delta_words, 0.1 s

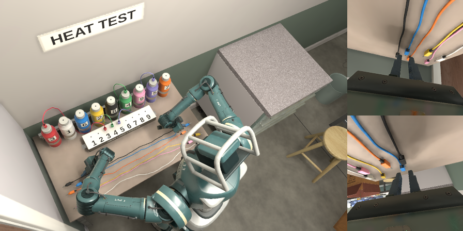R 273 1495 694, 58 74 32, -47 -1 88, 19. L -245 1491 351, -55 75 -36, 56 1 -83, 19. Base. Camera 1545, 13 89 44, 99 -15 0

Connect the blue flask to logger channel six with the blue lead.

R right 0 tipaway 0 L left 2 down 4 near 3 tipnear 1 tipleft 1 B500500500
